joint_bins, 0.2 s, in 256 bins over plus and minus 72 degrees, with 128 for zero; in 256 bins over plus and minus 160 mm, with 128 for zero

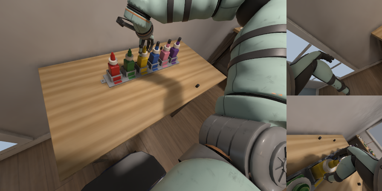R joints 138 76 -120 107 -132 108 -93, 561 -333 120, 0 0 -100, 35 -94 0, 47, tips 12 10 104, 18 70 105, 3 69 105. L joints 120 115 -64 120 132 -113 88, 441 387 285, 0 0 -100, -95 -30 0, 81, tips 13 10 103, 18 -89 104, 3 -90 105. Torso joints 118. Base. Camera 216 -47 405, 38 -41 -83, -53 -83 17

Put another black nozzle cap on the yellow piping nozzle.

130 129 128 128 128 129 127 149 128 128 128 128 128 128 128 128 128 128 128 128 128 128 128 128 255 128 128 128 128 128 128 128 128 128 128 128 128 128
